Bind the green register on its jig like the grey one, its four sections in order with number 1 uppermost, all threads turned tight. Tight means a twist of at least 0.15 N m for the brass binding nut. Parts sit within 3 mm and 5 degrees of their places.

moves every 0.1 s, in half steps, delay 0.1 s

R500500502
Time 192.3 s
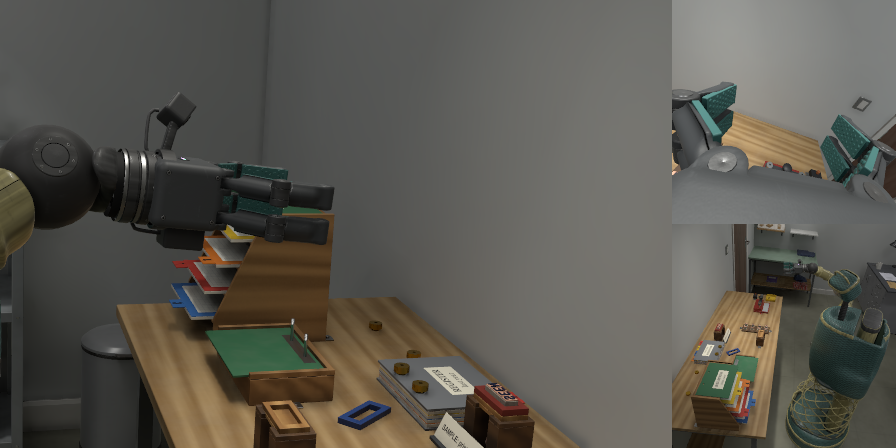C513 R495551489593511534535493407112e360599400

B496500504
B487500515
B475499529
R497496506 B463499543
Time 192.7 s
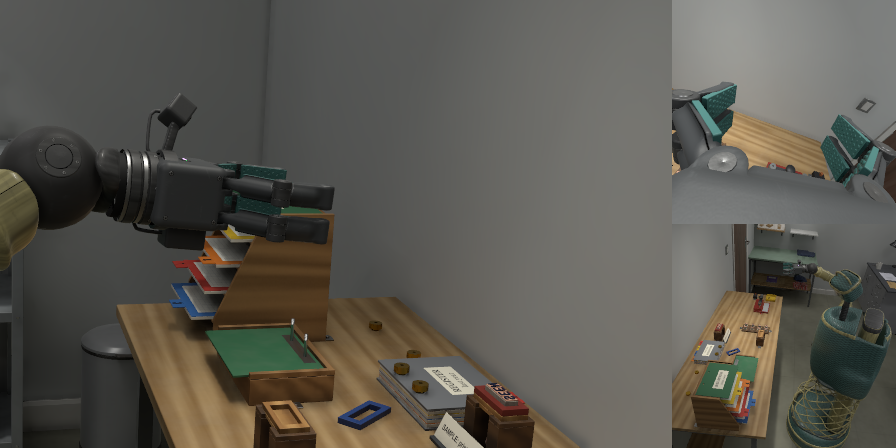C513 R494551496592511539539493408112e363600401

B453498554
R496496503 B445497563
B439496569
R498498502 B436496572
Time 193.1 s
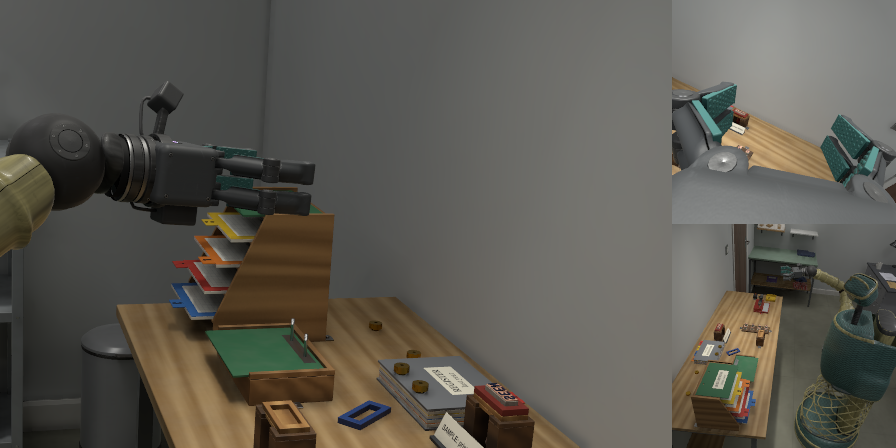C513 R486551520585511552553493416112e371599405

R498498502 B436496572
B439496569
B444497563
B452497552
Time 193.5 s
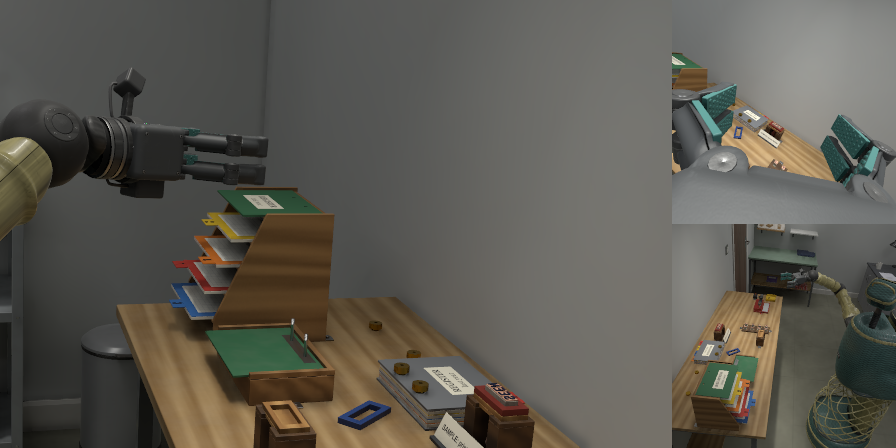C513 R470551551572511569570493429112e382599413

B462498541
R502502500 B474499527
R504502499 B487499513
R502500496
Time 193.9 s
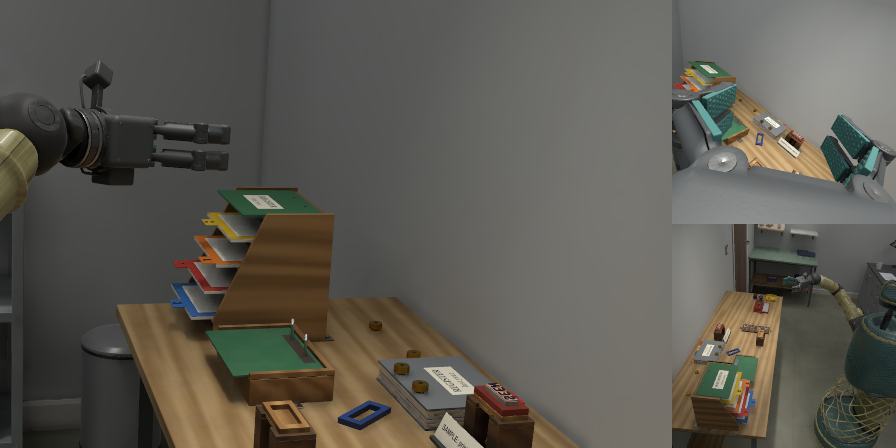C513 R458551564564511576577493437112e387599419

hold
hold
R496498501
hold
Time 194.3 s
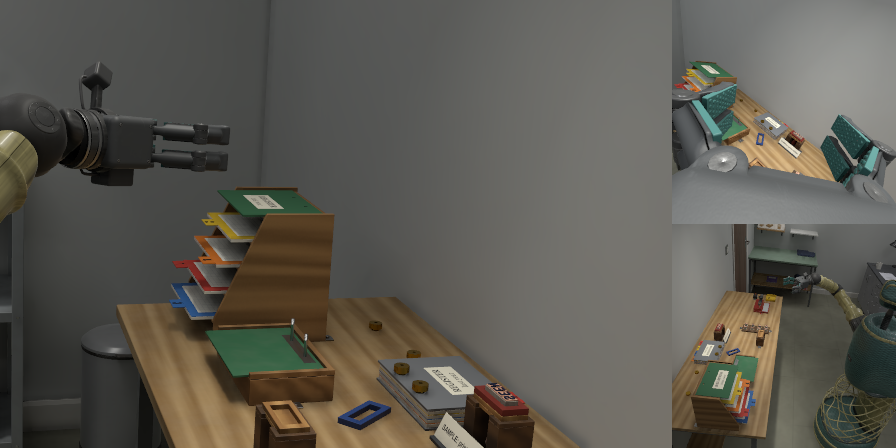C513 R458551564563511577577493437112e387599419

hold
hold
hold
R504500517492502497500 B500500500
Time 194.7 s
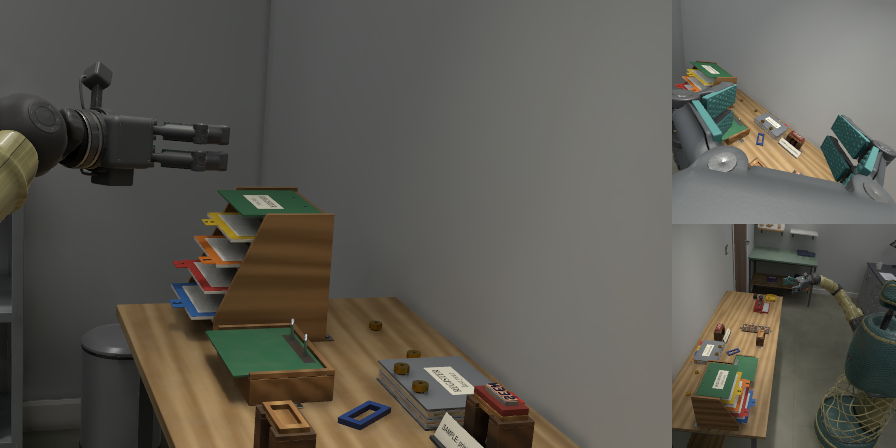C513 R459551564563511577577493437112e387600419

R512500532484502496500
R520500553476502495500
R524502567471504492500
R524504580467504490500
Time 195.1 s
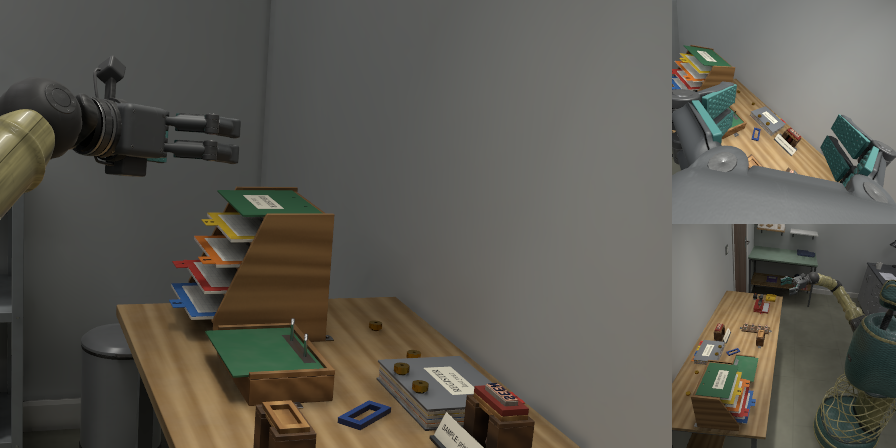C513 R462551572565518574576483438112e391590423

R521506585465504490500
R519506591465504488500
R514508595467502488500
R512512600467502488500
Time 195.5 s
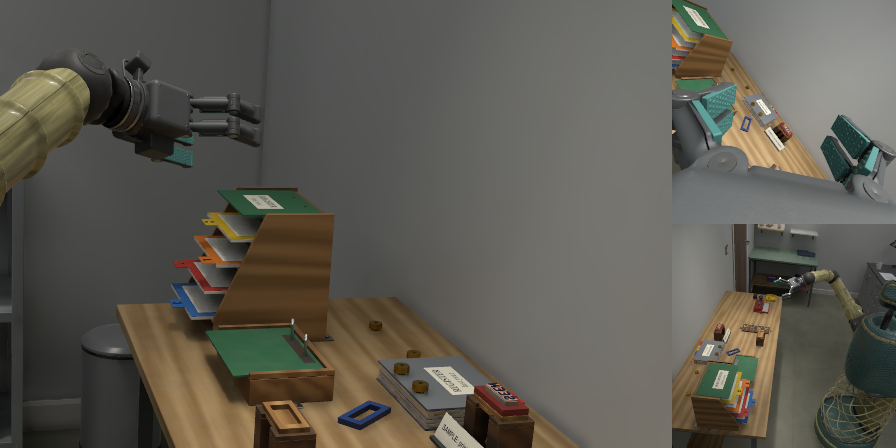C513 R468552593569532565572459444112e403560441

R507514604468500486500
R501516605470498486500
R497518602471498486500
R491522602473498487500e526426614
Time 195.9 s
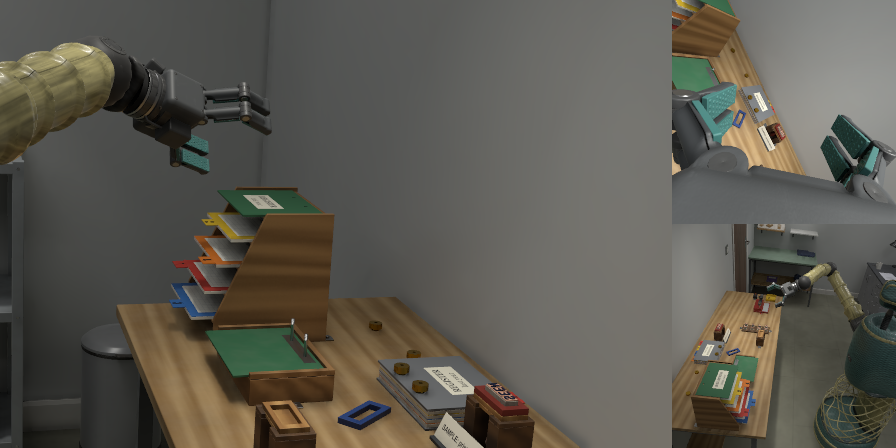C513 R469555613572539558568442455112e409543458

R487524603475498487500e522434616
R483524603477498489500e516440615
R479526600477496489500e509444618
R476528598477496487500e508452616
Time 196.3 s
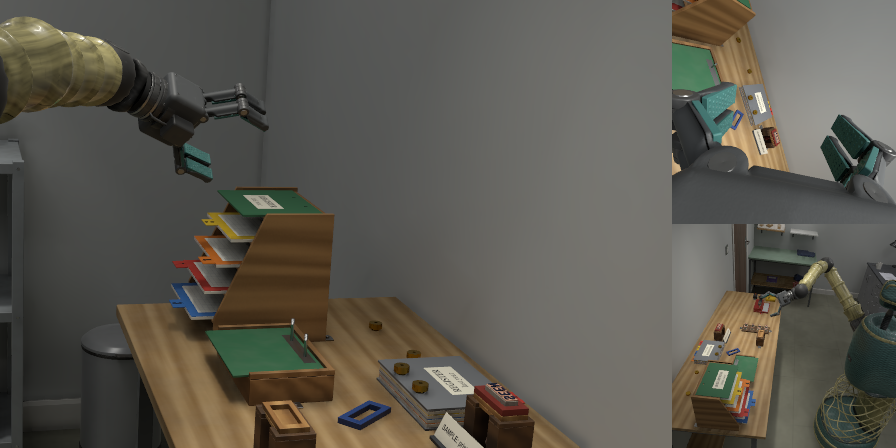C513 R467561635574543551563429468112e414528483

R472530597479496487500
R468532595481494488500
R462532594481494488500
R458534591483494490500
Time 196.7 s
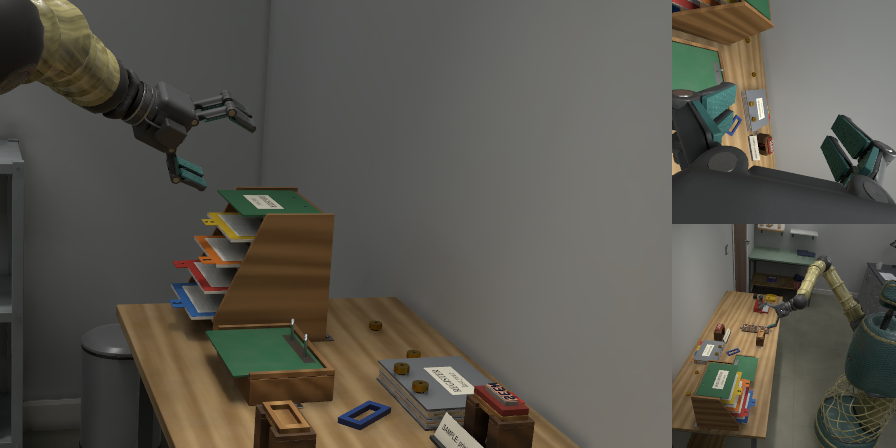C513 R461567656576544547557420482112e415519508

R456536589485494490500
R453538587485494490500
R451538585485494490500
R445538584485494490500
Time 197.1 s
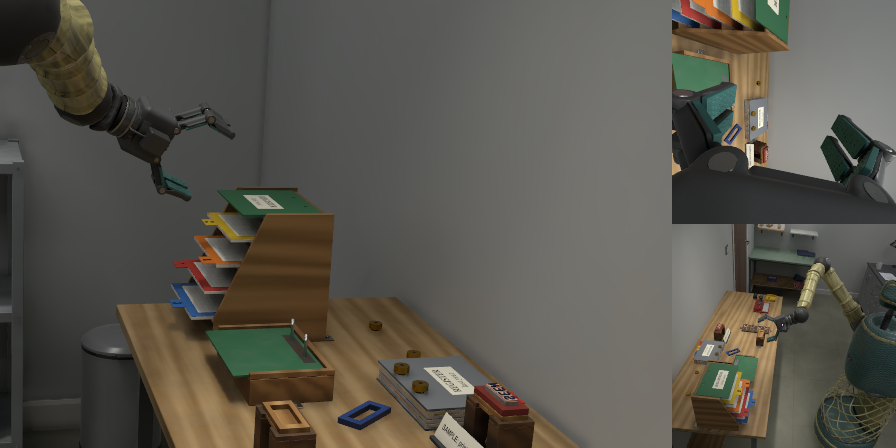C513 R452575675578544545552415494112e413514532

R444538580487494490500e481500600
R440540577489492491500
R440540575489492491500
R436540573489492491500
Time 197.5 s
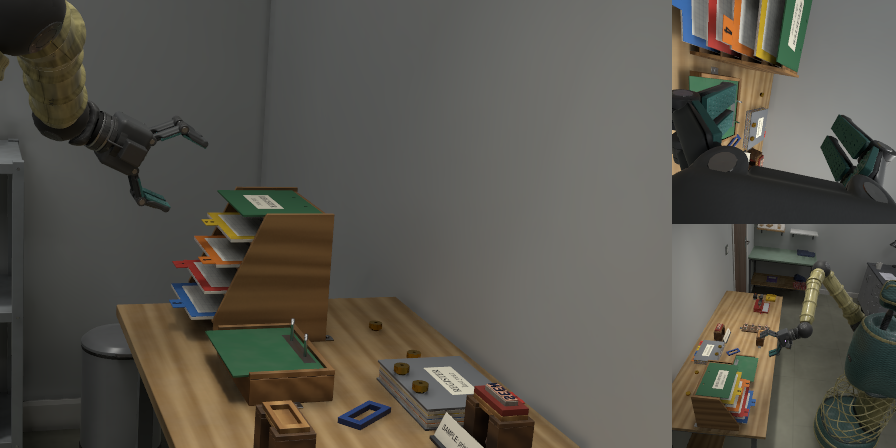C513 R439585695579543544545411507112e407513560

R430540572489492491500
R429540568491492491500
R430540562491492493500
R437536553493494495500
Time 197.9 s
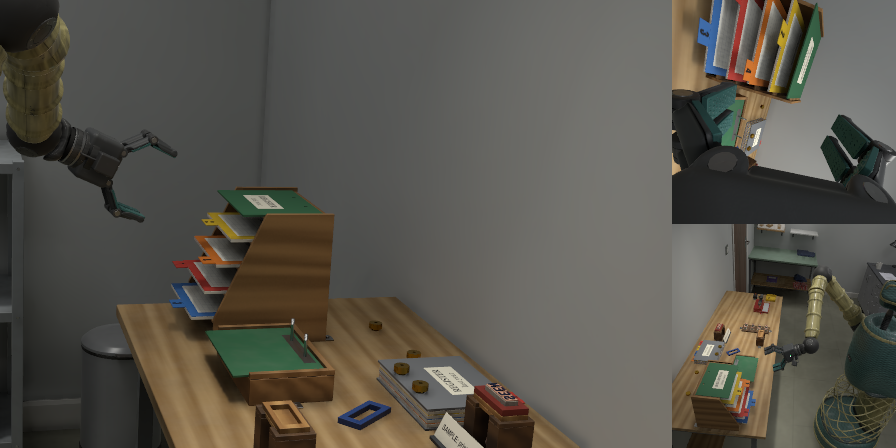C513 R424594710579541545538409516112e400515579

R446528542495494495500
R462520527497496496500
R476512517496498498500
R489506509
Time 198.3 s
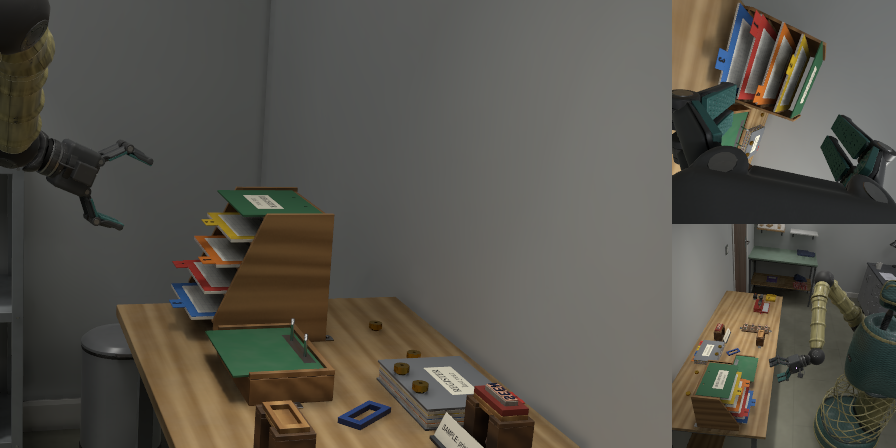C513 R415599717579541546535409520112e395516589

R496502503500498500500
hold
hold
R509516511503504494460
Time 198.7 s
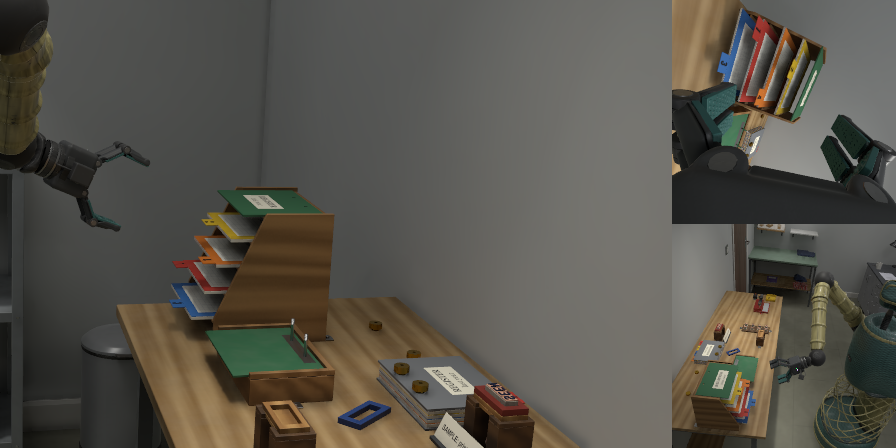C513 R415599718579541546535409521112e395517589

R515534524506508487460
R523558539509512479460
R528572548513514475460
R531580554514514471461
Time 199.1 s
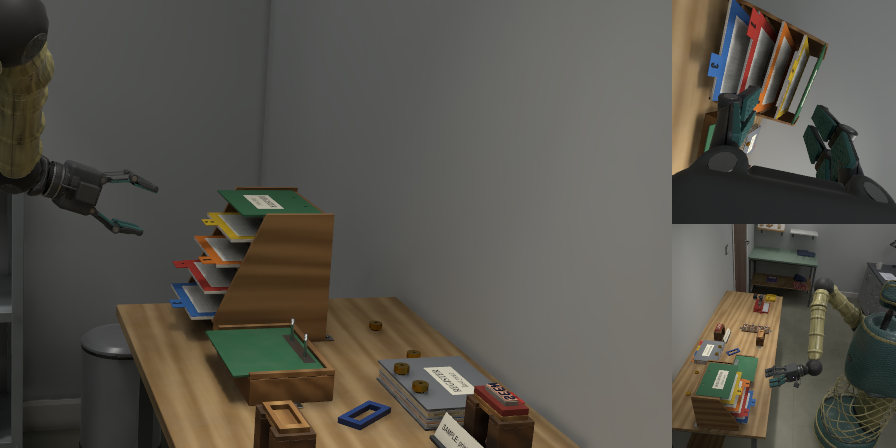C513 R419608723586530542526404514065e393521599

R533580557514516470500e476596608
R532574552514514471500e509618588
R530566546511512475500e543634562
R540546537508508483500e559624532
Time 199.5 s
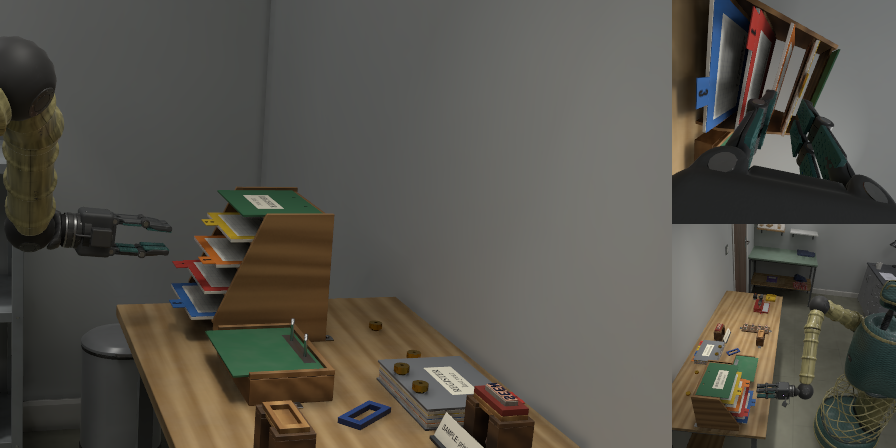C513 R426624735594508534507400504030e390542621

R547528530505506489500e559604509
R553512525e560584491
R556506521e559574481
R560500518e542550483
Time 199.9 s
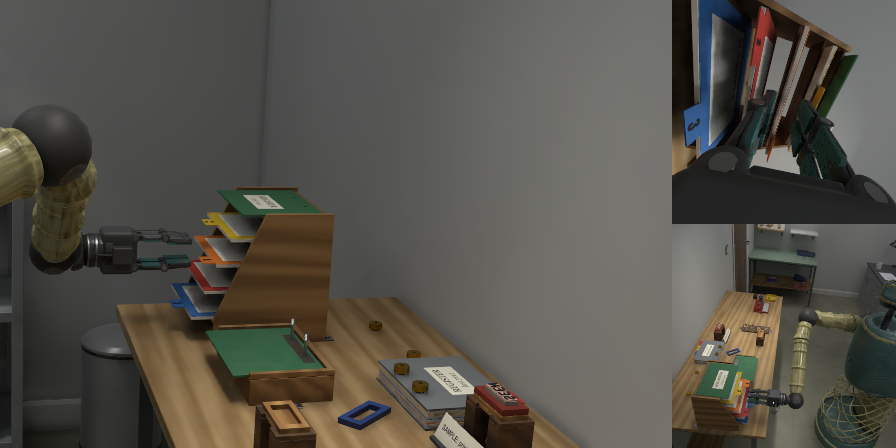C513 R436629741595501530500400501030e402565624

R556498517
R542496515
R529500510
R516500504
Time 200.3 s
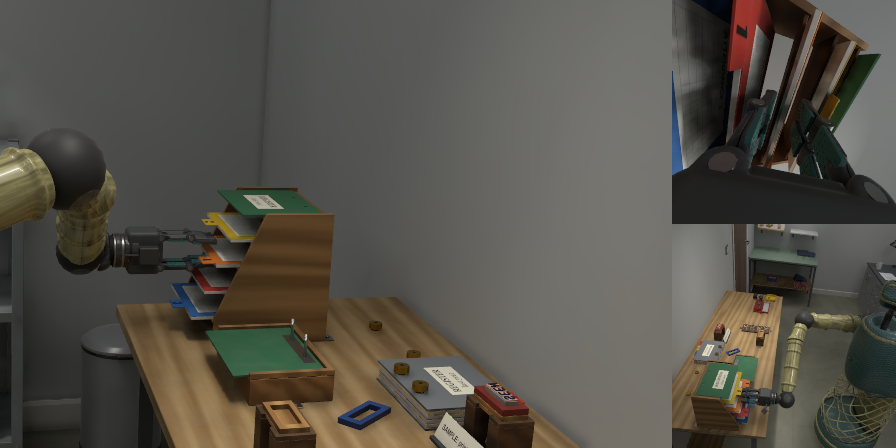C513 R447629744595500530500400500030e408572622

R506500501
R500498500
hold
R500500500502500500470
R500500500
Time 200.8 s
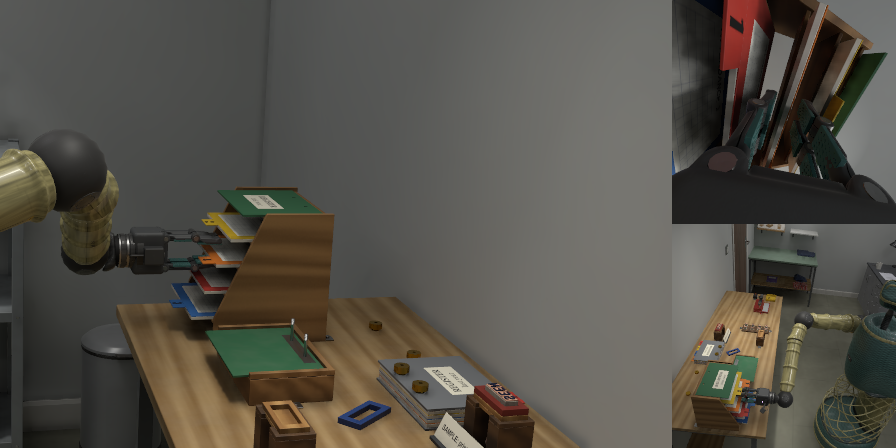C513 R448629745595500531500400500030e408573622

R498500500
R483496494
R462490485
R435490476
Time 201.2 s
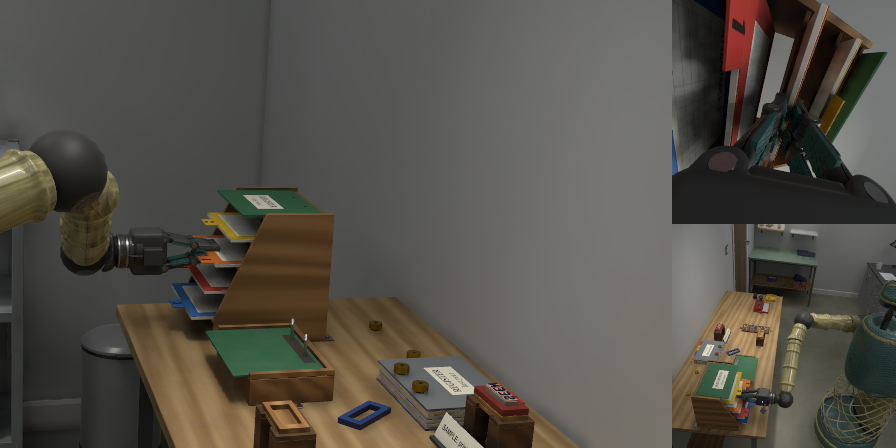C513 R446629744595500531500400500007e408571622

R415494471
R401496467
R401498467
R413498467
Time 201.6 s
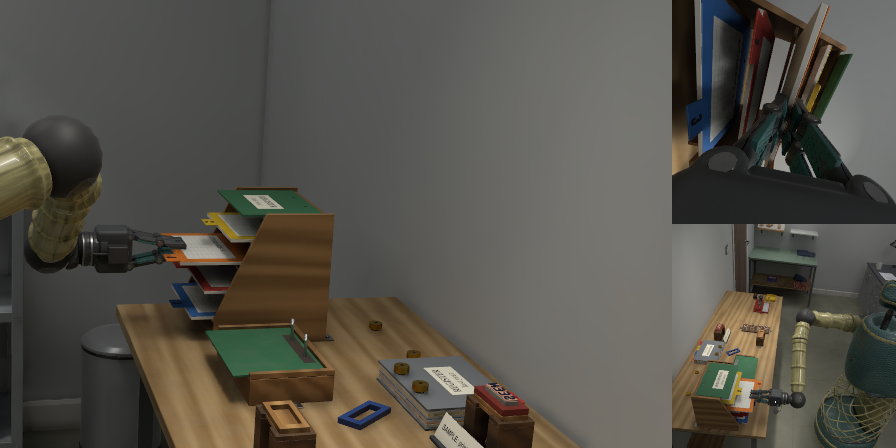C513 R430628739595500531501400500007e406567622

R429498469
R461500461
R489502446
R516502423
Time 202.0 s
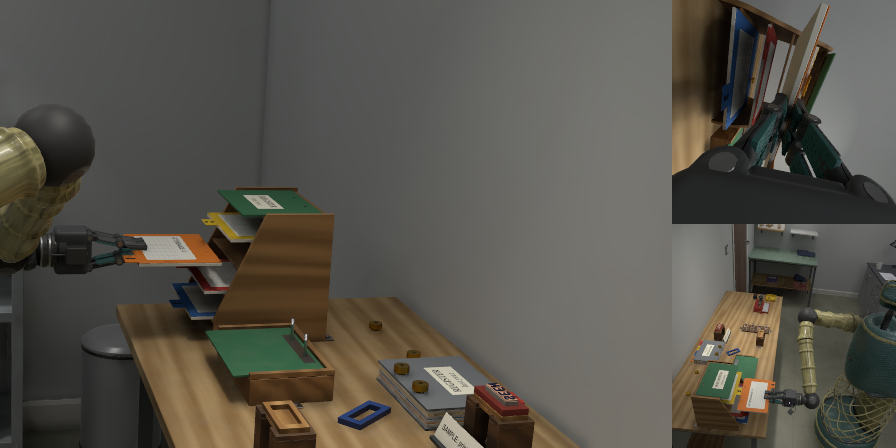C513 R415629731595500531500400500007e404564622

R532502405
R538504394
R538506394
R538506394
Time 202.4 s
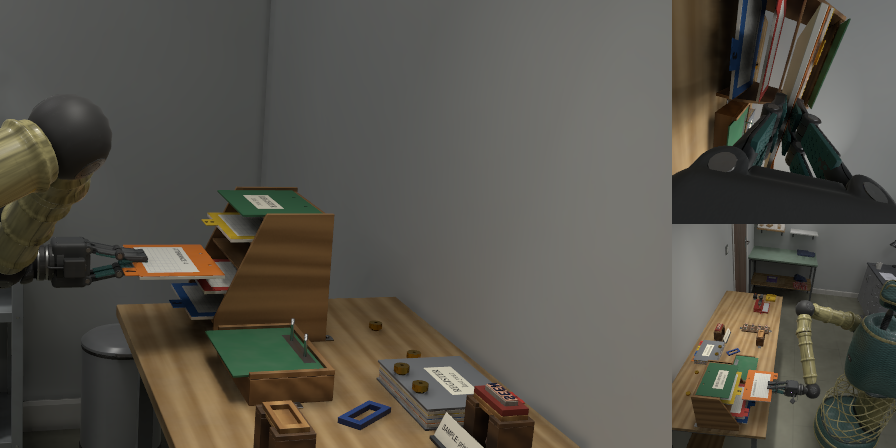C513 R420630713595500531500400500007e413558610

R538504392
R538504392
R540504394
R540506406
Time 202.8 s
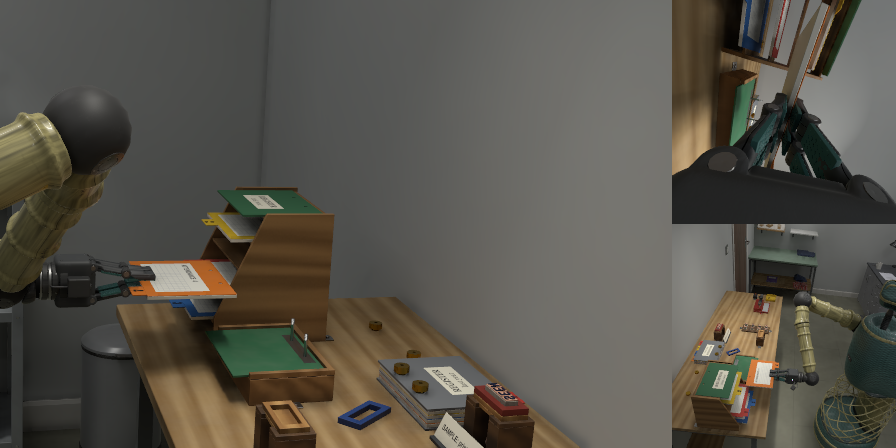C513 R427631690595500531500400500007e422553594

R544508423500502500500
R561510447498502502500
R576512471498502504500
R578514486499500504500
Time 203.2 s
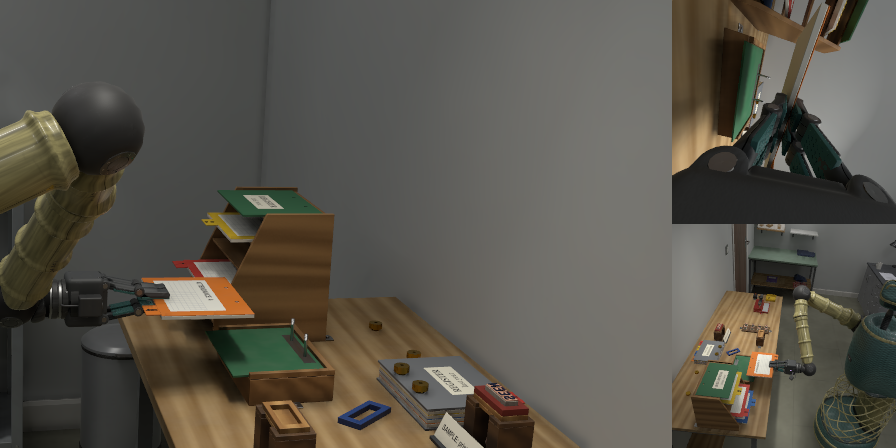C513 R437633673595501531501400500007e428551580

R569512493499500504500
R551508496499500504500
R535504496
R514502498
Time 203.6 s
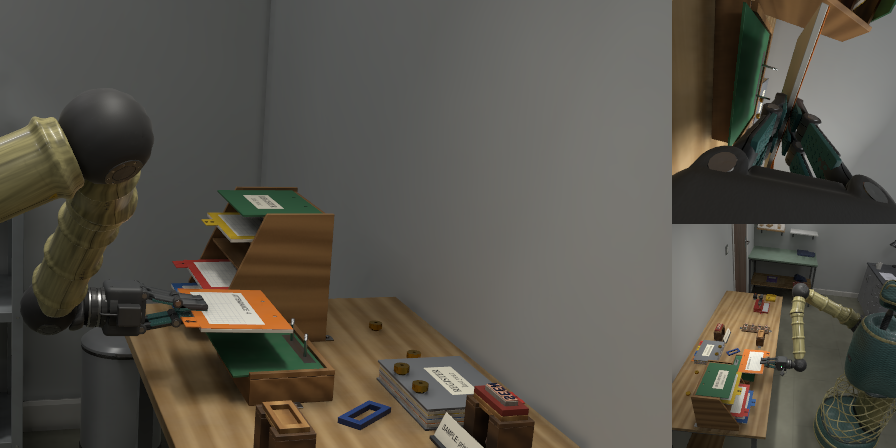C513 R452636670595505530505400501007e432552571

hold
hold
hold
hold
R511502505498500500500
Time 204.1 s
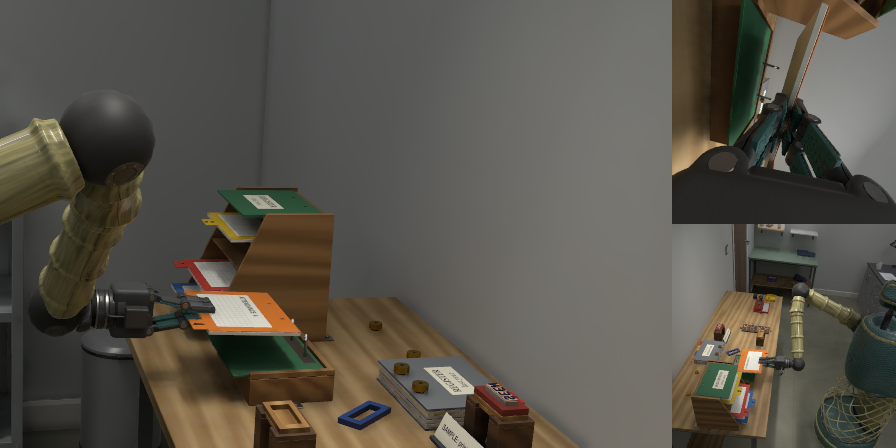C513 R454636670595505531505400501007e432552571

R523506511
R532510514500502500500
R534510514
R531510512
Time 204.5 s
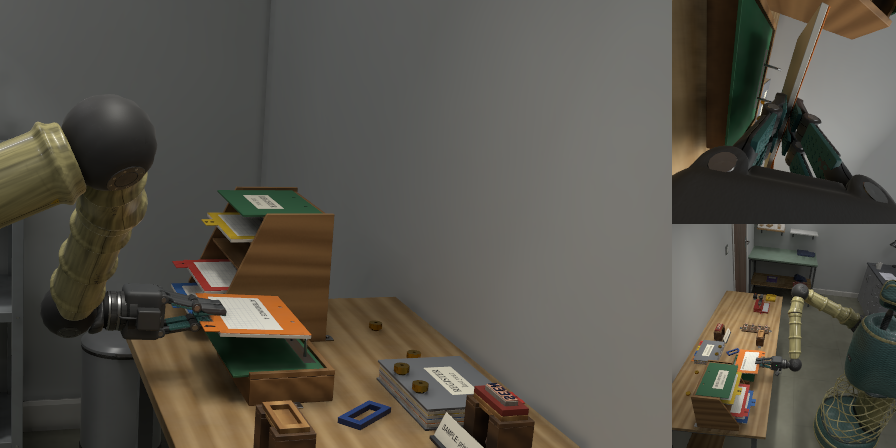C513 R459638672595506530505400502007e433553571

R523508507
R516508504
R508506503
R502506502
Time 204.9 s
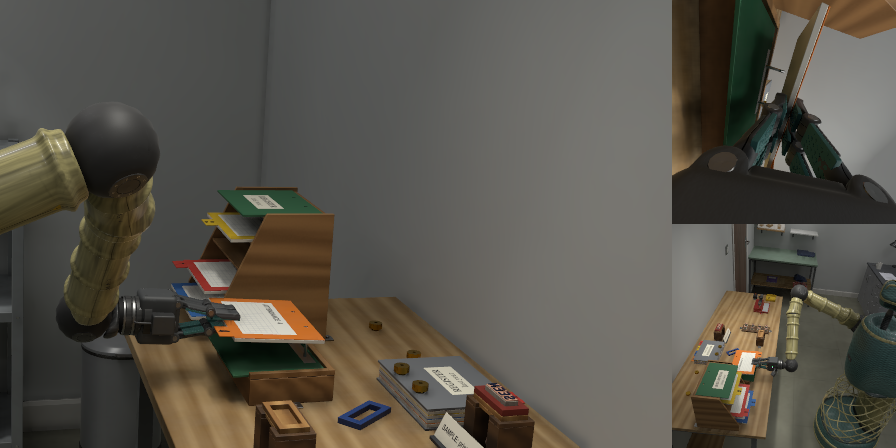C513 R464640674595506530505400502007e434555571

R498506500
R498508500
R500510500
R500514500500500502500
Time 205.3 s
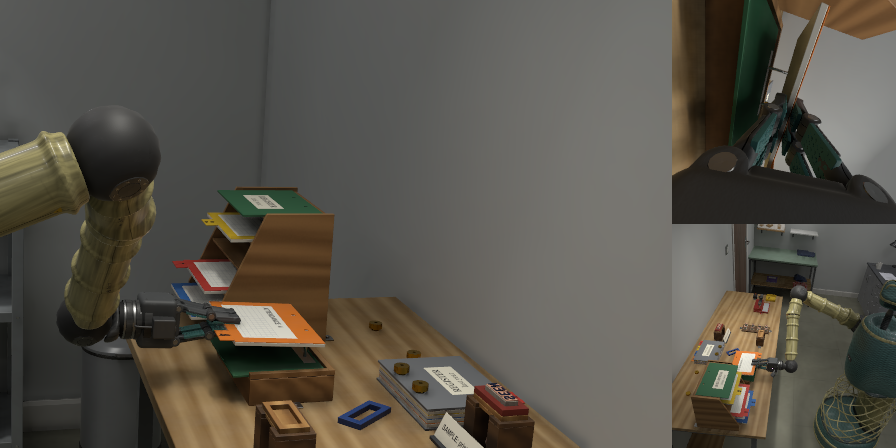C513 R464642674595505530505400502007e434557572

R500516500499500504500
R500516500499500504500
R500518502498500504500
R500518502497500506500
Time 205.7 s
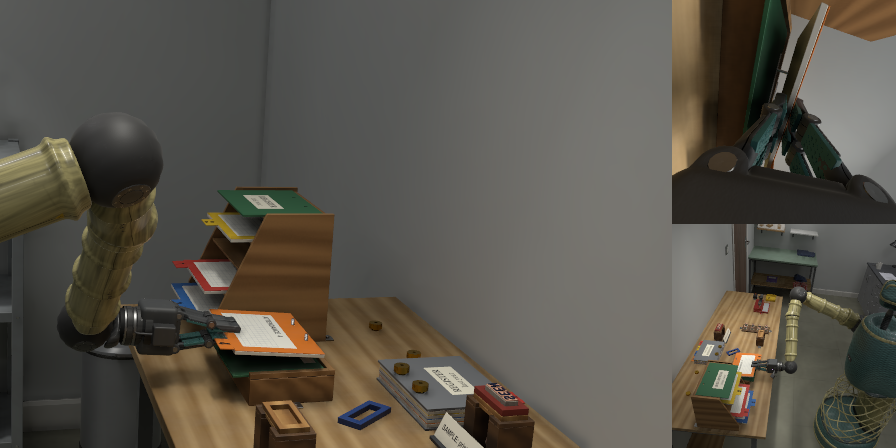C513 R464645674595508530508400502007e435559572

R500516500
R500510498500500502500
hold
hold
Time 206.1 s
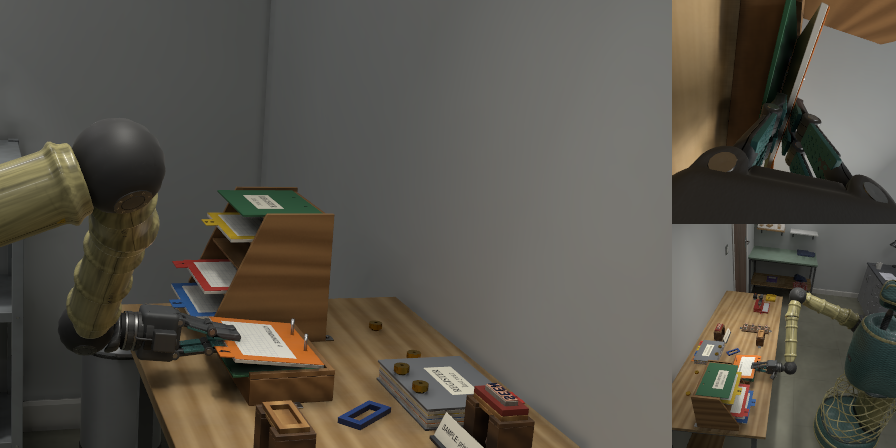C513 R464648674595512530511401503007e436560572

hold
R498496500500500500510
R496494499500500500507
R479494493
R457498487
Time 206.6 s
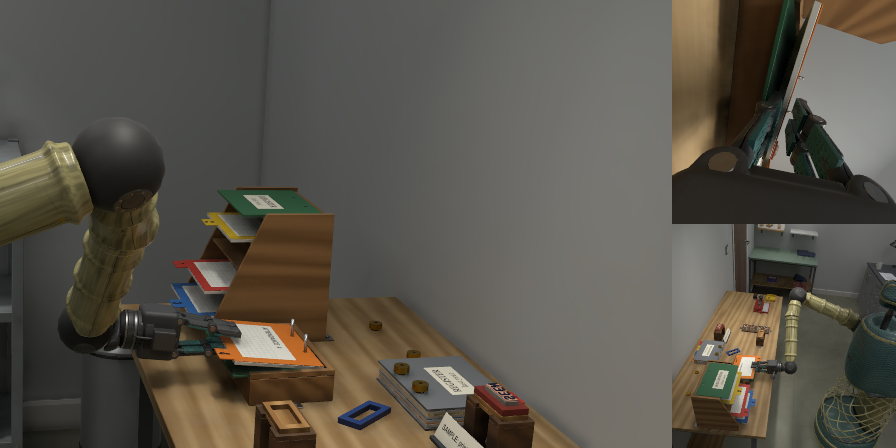C513 R464648674595512530511401503016e435560572

R434498480
R421496474
R422496480
R432498493
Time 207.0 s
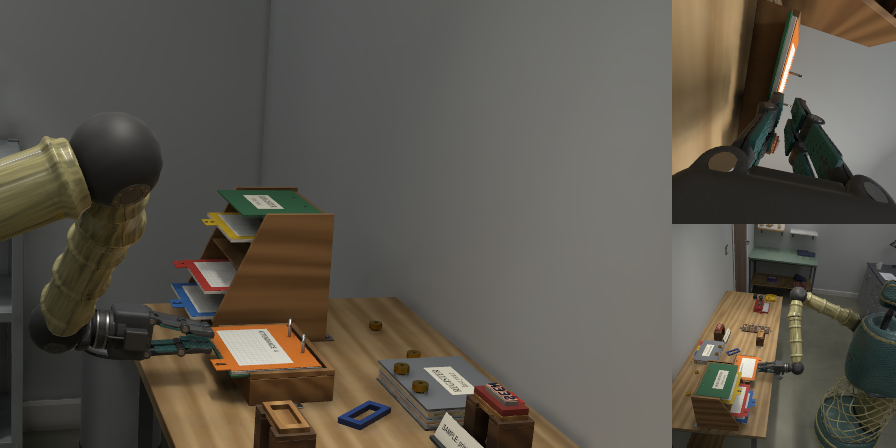C513 R449647669595512530511401503014e434558575

R439500521500500498500
R442504545
R437506567500500498500
R430506578501500496516
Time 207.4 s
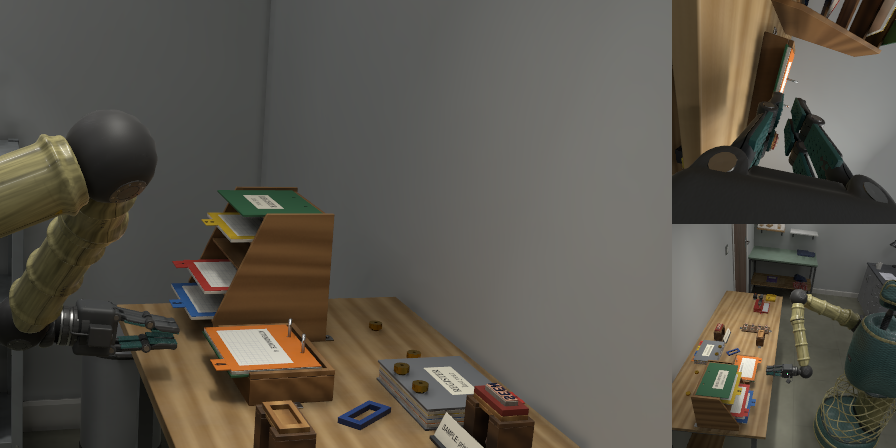C513 R437647674595511530511401503014e431559582

R429506582
R429508582502500496500
R429508580
R429508580501498496500
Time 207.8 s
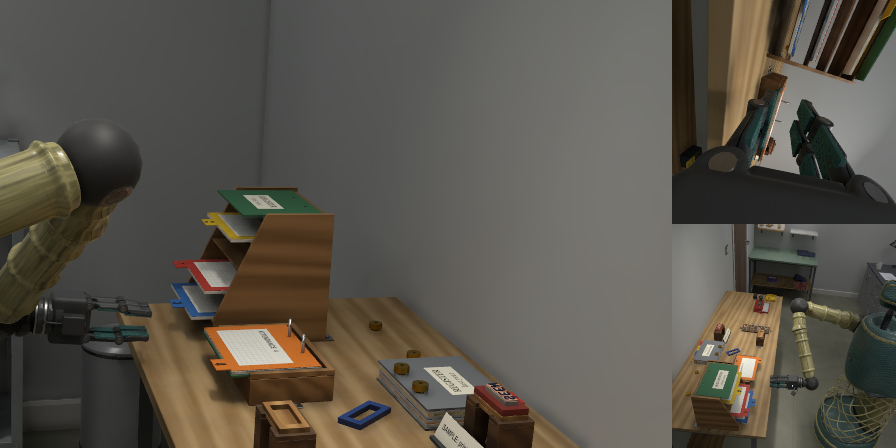C513 R421649693595508530508400502030e421567605

R427506580
R429506580500498498500
R433506580502500496500
R442506575
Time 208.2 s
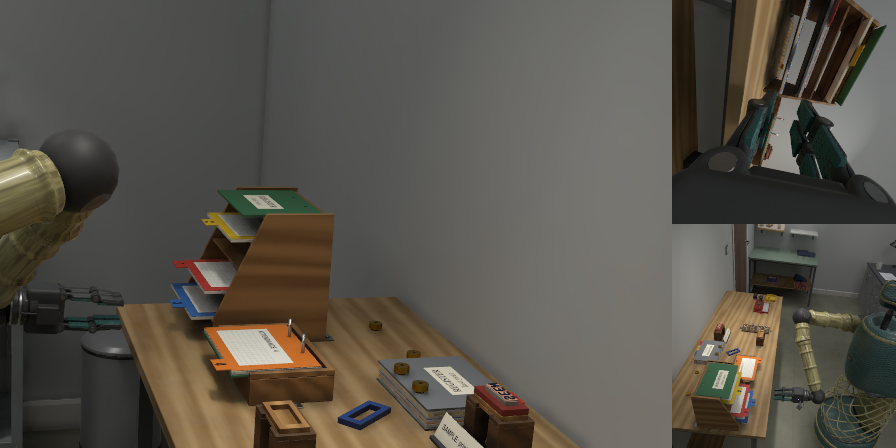C513 R408650709595507530506400502030e412572618

R463506570500498498500
R488504563
R518504551500498498500
R539502541
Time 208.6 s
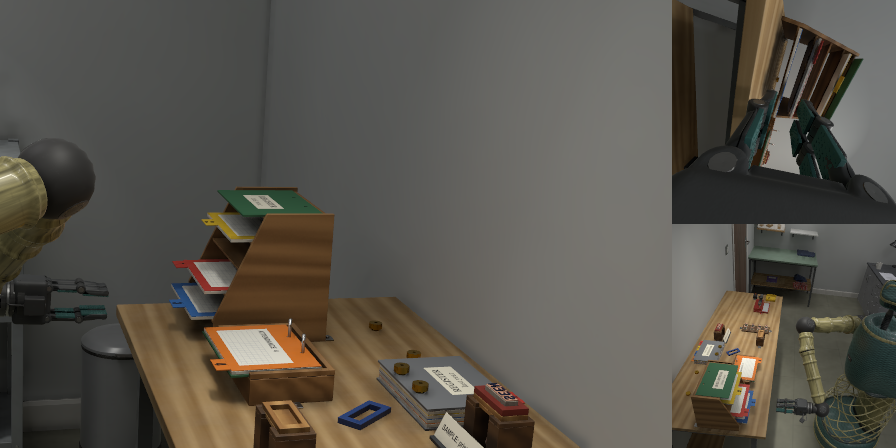C513 R400652724595505530505400502030e402578629

R553500531
R558500521
R560498518
R560498520
